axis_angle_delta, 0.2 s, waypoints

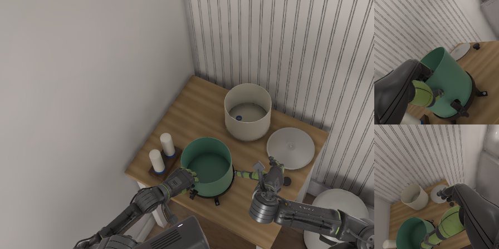R 413 -63 444, 41 68 -61, 71 -66 -24, 96, tips 15 -12 123, 21 106 124, 4 106 125, -13 107 122, -28 104 102. L 410 164 155, 42 -16 -89, -77 47 -44, 0, tips 17 -40 124, 22 -54 124, 4 -50 123, -12 -51 122, -27 -55 108. Base. Camera -187 -221 1771, 44 26 -86, 36 -93 -10

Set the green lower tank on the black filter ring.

right position: 0.0 0.0 0.0; rotation: 0.45 -0.88 0.14 0.1
left position: 0.4 0.0 -0.2; rotation: 0.25 0.97 0.00 1.6; gripper: 0.1; thumb: -0.3 -2.9 -1.5; index: -0.2 1.4 -0.6; middle: 0.0 0.7 -0.4; ring: 0.0 0.0 0.0; little: 0.1 0.3 -0.1
base: 0.0 0.0 0.1
